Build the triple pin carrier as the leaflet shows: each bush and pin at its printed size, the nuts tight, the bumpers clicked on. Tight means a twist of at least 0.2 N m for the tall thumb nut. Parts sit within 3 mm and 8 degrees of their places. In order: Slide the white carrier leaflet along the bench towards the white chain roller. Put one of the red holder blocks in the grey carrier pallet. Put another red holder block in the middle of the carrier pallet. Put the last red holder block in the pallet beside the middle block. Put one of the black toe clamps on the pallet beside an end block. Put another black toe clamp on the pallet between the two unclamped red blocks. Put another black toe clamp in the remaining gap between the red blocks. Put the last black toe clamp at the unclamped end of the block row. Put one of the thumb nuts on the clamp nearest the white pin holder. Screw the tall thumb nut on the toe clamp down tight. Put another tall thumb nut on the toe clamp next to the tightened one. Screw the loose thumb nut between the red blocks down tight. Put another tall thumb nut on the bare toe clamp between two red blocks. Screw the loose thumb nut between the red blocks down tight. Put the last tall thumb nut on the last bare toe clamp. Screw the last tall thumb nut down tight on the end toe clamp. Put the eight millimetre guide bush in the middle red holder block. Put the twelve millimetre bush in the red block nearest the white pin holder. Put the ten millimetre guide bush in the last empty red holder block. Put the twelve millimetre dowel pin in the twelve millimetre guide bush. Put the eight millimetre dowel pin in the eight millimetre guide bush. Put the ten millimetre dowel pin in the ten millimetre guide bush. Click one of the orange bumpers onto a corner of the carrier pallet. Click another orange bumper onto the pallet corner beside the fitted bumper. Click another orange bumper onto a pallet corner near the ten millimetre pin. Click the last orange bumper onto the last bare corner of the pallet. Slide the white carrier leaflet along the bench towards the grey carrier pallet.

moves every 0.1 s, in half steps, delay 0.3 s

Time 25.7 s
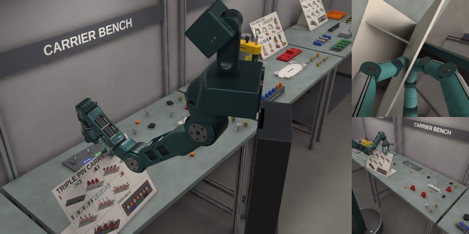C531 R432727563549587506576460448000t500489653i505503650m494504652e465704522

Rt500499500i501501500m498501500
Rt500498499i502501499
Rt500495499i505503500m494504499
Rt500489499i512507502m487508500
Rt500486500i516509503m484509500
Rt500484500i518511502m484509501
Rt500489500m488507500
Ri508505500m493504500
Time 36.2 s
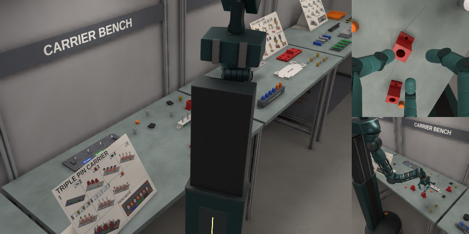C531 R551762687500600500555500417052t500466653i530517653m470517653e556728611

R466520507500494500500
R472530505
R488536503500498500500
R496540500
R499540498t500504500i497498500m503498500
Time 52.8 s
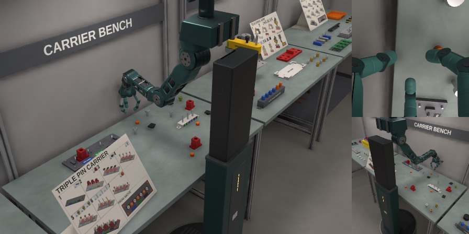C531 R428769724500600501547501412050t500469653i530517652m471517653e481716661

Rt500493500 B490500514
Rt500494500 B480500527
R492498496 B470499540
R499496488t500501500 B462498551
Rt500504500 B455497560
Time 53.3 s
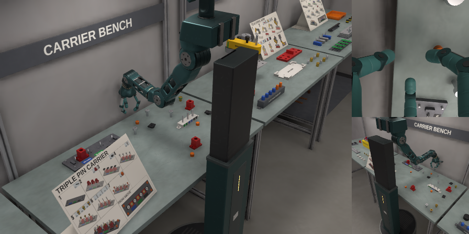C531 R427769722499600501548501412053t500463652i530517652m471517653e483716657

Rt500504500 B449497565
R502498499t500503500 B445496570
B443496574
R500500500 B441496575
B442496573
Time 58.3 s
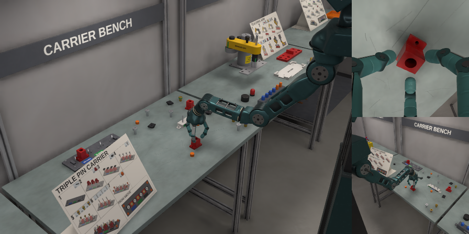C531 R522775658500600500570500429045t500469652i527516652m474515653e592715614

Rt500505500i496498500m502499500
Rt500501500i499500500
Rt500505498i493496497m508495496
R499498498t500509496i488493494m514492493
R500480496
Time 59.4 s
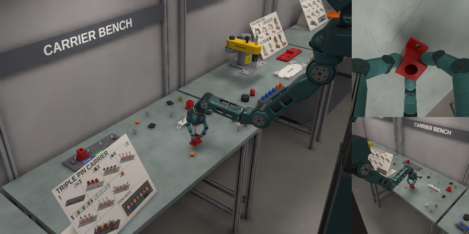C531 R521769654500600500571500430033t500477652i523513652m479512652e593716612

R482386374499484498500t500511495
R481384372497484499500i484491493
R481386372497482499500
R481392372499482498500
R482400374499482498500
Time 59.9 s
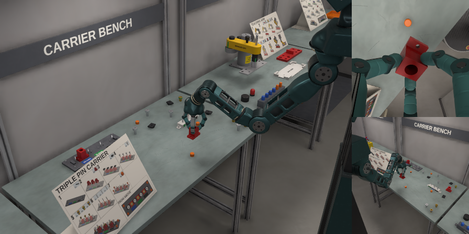C531 R517735621499600501580501441032t500477652i522513652m479512652e584713597

R481424372499482498500
R483454373499484498500
R483480373499484498500
R482494376498484501500
R484498386498486501500
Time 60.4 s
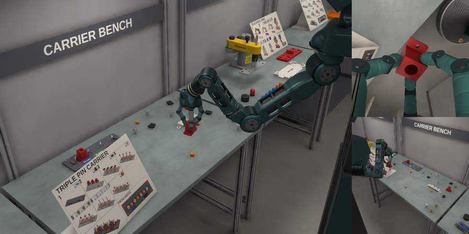C531 R512710586500600501589501455032t500477652i522513652m479512652e572700580

R487500398498488501500
R489500425498492501500i483491493m517491492
R494500453500494500500
R497498477i483491492m517491492
hold
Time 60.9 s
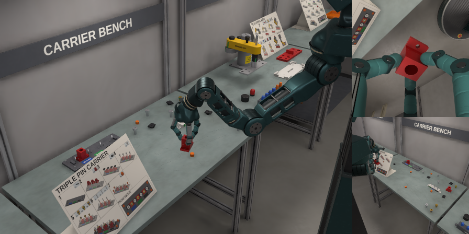C531 R508709557500600501594500466032t500477652i522513652m479512652e571695566

R501498502498500501500
Ri483492492m517491492
Ri483492492m518491492
Ri483492492m518491492
R500500500i483492492m518491492 B501500501
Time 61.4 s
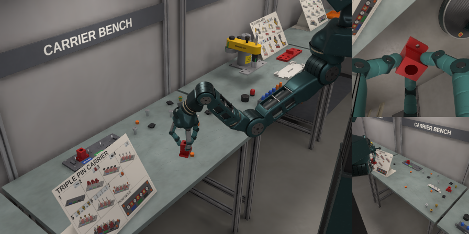C531 R507708550500600500595500469032t500477652i522513652m479512652e571693562

Ri483492492m518491492 B508500508
Ri483492492m518491492 B522500520
Ri483492492m518492491 B537501533
R487506500i483492492m518492491 B549502543
Ri483492492m518492491 B555502547
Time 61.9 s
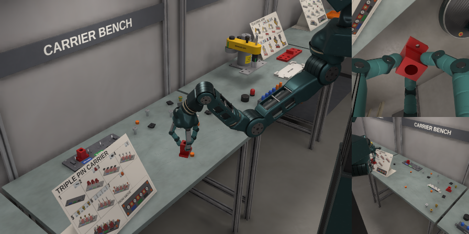C531 R507708549500600500595500470032t500477652i522513652m479512652e570693562

Ri483492492m518492492 B555502547
Ri483492492m518492492 B549502544
Ri483492492m518492492 B539501536
Ri483492492m518492492 B526501523
Ri482492492m518492492 B512500509
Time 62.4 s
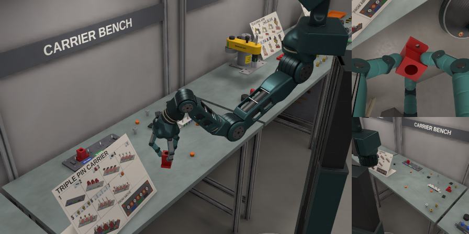C531 R487709532500600500599500485032t500477652i522513652m479512652e549693554

R507496505i482492492m518492492 B507500494
R505496505i482492492m518492492 B514500481
Ri482492492m518492492 B526499470
R487504504i482492492m518492492 B537499458
Ri482493492m518492492 B546498449
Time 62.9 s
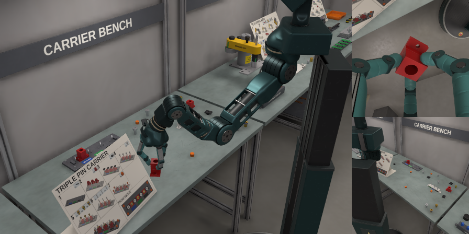C531 R479709523500600500600500492032t500477652i522513652m479512652e538693550

R487506505i482493492m518492491 B553497440
Rt500510496i482493492m518492491 B559497434
Ri482493492m518492492 B563496431
R504496505i482493492m518492492 B565496427
Ri482493492m518492492 B565495427
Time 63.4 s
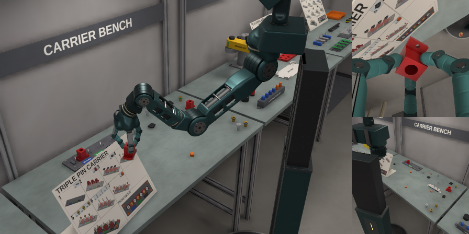C531 R448709551500600500597500475032t500477652i522513652m479512652e512693568

Ri482493492m518492492 B563496429
Ri482493492m518492492 B560496435
Ri482493492m518492492 B554497441
Ri482493492m518492492 B547497448
Ri482493492m518492492 B538498458
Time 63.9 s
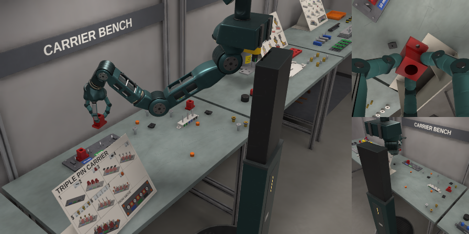C531 R410709608500600500586500450032t500477652i522513652m479512652e476693606

R507496493i482493492m518492492 B529499469
Ri482493492m518493492 B518499482
Ri482493492m518493491 B507499492
R504496490i482493492m519493491
Ri482493492m519493492
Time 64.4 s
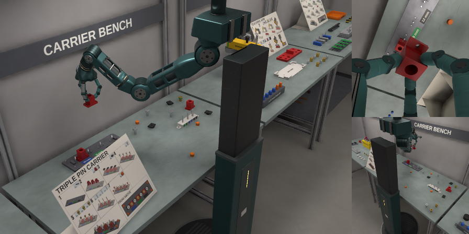C531 R393709653500600500575500434032t500477652i522513652m479512652e457693639

Ri482493492m518493492
Ri482493492m518493492
Ri482493492m519493492
Ri482493492m519493492
Ri482493492m519493492
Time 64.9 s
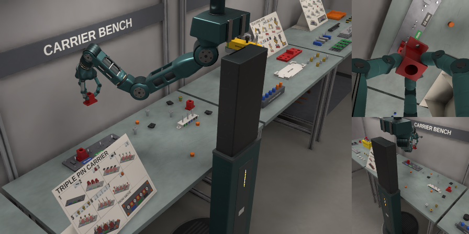C531 R393708652500600500575500434032t500477652i522513652m479512652e457693639

Ri482493492m519493491
Ri482493492m519493491
R500502497i482493492m519493491 B500500500
R497518483500498500500i482493492m519493492
R497538466500494500500i481494492m519493492
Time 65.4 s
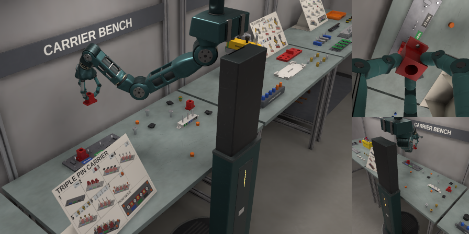C531 R393709653500600500575500434032t500477652i522513652m479512652e457693639

R497562460500494500500i481494492m519493491
R498582465499496501500i481494492m519493491
R498594479499496501500i481494492m519493491
R500598494500498500500i481494492m519493491
R501598501i481494492m519493491
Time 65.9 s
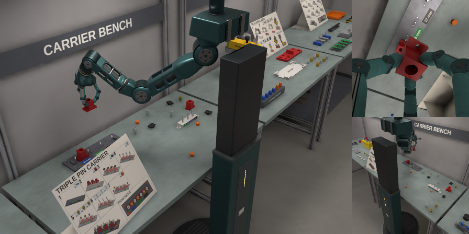C531 R392717647500600500577500436032t500477652i522513652m479512652e459698635

R501598501i481494491m519493491
R500598500i481494491m519493491
R500594500i481494492m519493491
R500584500i481494492m519493491
R501570501i481494492m519493491
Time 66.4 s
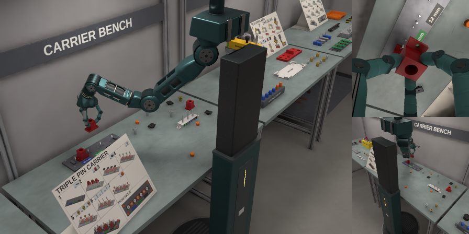C531 R392744644501600500578499437032t500477652i522513652m479512652e468708634

R501542501i481494492m519493491
R500518500i481494492m519493491
Ri481494492m519493491
Ri481494492m519493491
Ri481494492m519493491
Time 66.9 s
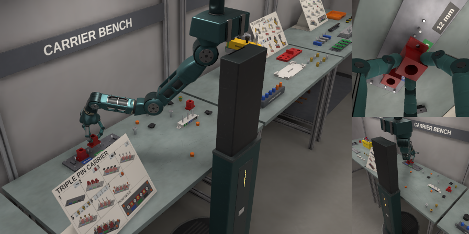C531 R392765644500600500578500437032t500477652i522513652m479512652e472711634

Ri481494492m519493491
R501502501i481494492m519493491
R499510507499500501500i481494492m519493491
R497520511497502500500i481494492m519493491
R499526507i481494492m519493491
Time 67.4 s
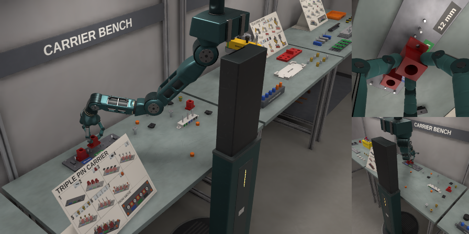C531 R392765644500600500578500437032t500477652i522513652m479512652e472711634

R499524501i481494492m519493491
R500518500i481494492m519493491
R500514500i481494492m519493491
R500514500i481494492m520493491
R500510500i481494492m520493491
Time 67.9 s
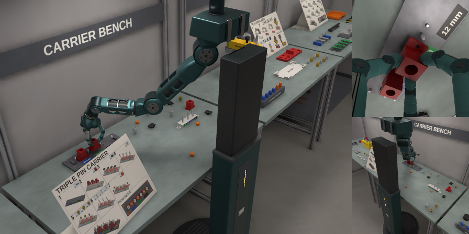C531 R392771646500600498577499436032t500477652i522513652m479512652e471711635

R500506500i481494492m520493491
Rt500509496i481494492m520493491
R500504500i481494492m520493491
R500506500i481494492m520493491
R501506501i481494492m519493491
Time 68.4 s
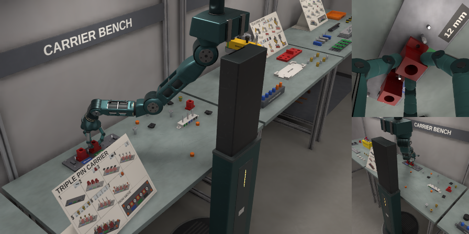C531 R392774646500600499577499436032t500477652i522513652m479512652e471711635

Ri481494492m520493491
Ri481494492m519493492
Ri481494492m519494492
Rt500507497i485495494m515495494
R500500500t500502499i495498498m505498498
Rt500499500i501500500m499500500
Rt500499500
Rt500498500i501501500m499501500
Rt500498500i502501500m498501500
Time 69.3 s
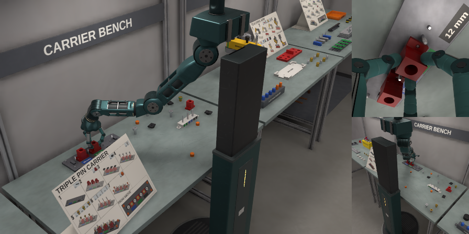C531 R392775646500600499577499436035t500476652i524514652m478513653e471711635

Rt500495500i505503500m494503500
Rt500494500
Ri502501500
R500494500t500497501m499501500
R501478501
R504464504t500497501i501501501m498501500
R513466513500502500500t500498500i502501500
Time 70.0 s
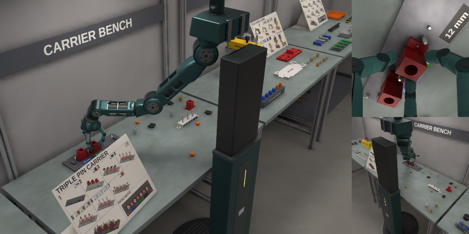C531 R392775646500600499577499436047t500469652i528516652m472516653e471711635

R528478525500506500500
R553492546499514499500
R572498566499518499500
R587500577500522500500
R592500583501526499500
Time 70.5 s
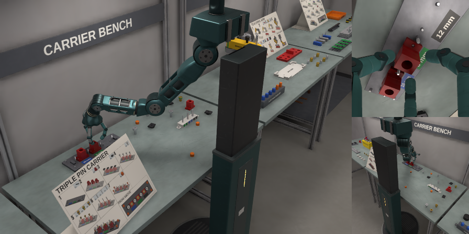C531 R395768649500600499576499435052t500466653i529517652m470517653e474714636

R594500584501526499500
R594500584501528499500
R594502584500530497500
R591502584500532497500
R591502584501534499500
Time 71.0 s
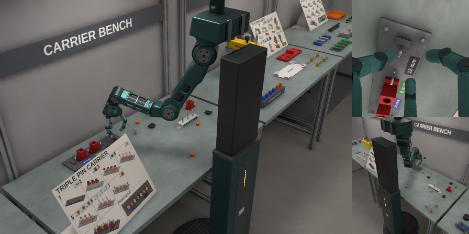C531 R418768670499600498560499420052t500466653i530517652m470517653e492725643

R594500584501536499500
R594500584501536499500
R594500584501536499500
R591500584501538499500
R592500586500538497500
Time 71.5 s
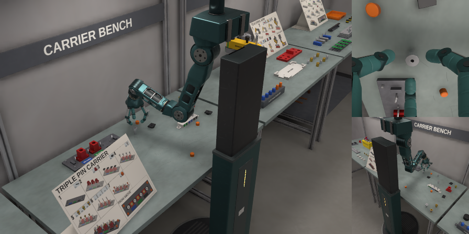C531 R444768693499600499532499405052t500466653i530517652m470517653e506729647

R592500586501538496500
R594500584503538497500
R594500584501536499500
R592500586501534499500
R592500586501534499500
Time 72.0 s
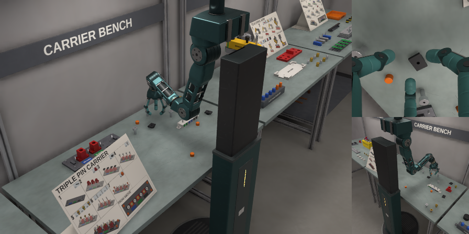C531 R470768716499600499496499400052t500466653i530517652m470517653e512730653

R591500584501534499500
R591500584501532499500
R590500583501528499500
R581500572501524499500
R567504560504520499500
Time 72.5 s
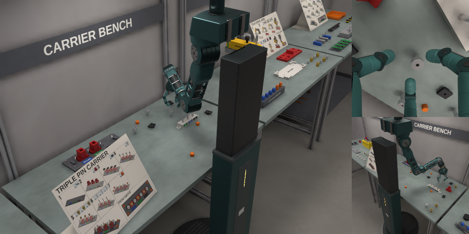C531 R496768740499600499463499407052t500466653i530517652m470517653e516727666

R543516539504512499500
R521522521501506499500
R507516507
hold
R499502499
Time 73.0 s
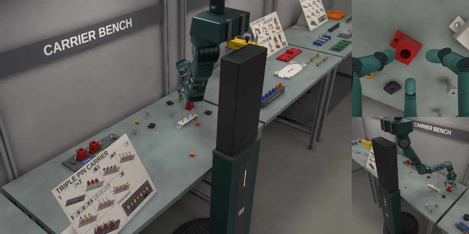C531 R516770758499600500445499417052t500466653i530517652m470517653e520721679

hold
hold
R499502501
R499510504
R499518504t500503500i498499500m503498500
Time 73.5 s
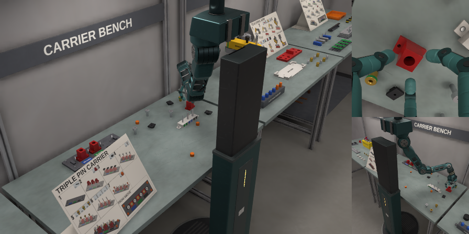C531 R517772759500600500444500417052t500466653i530517652m470517653e520721680

R500524503t500505500i496498500m505497500
R500524500t500505500
R500516500t500505500i496498500m505497500
Rt500505500i496498500m505497500
Rt500505500i501500500m505497500
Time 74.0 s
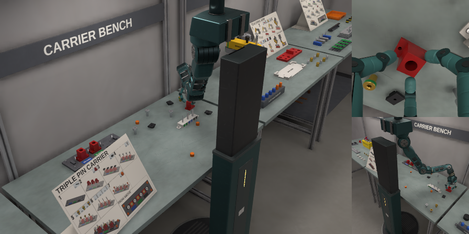C531 R517776759500600500444500417046t500469653i528516652m473515653e520720680

Rt500505500m500500499
Rt500505500m500500499
Rt500505500
R500500500500502500500t500502499i496498499m504497499
Rt500505497i489494496m511494496
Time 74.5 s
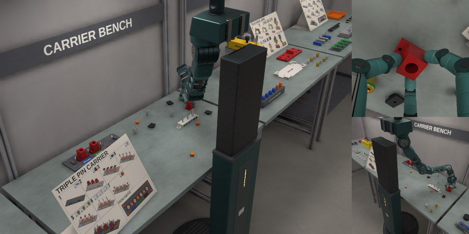C531 R517778759500600500444500417038t500477653i528516653m476514653e520720680

Rt500510495i483491493m517491493
Rt500511495i483490493m517491492
hold
Rt500509496
hold
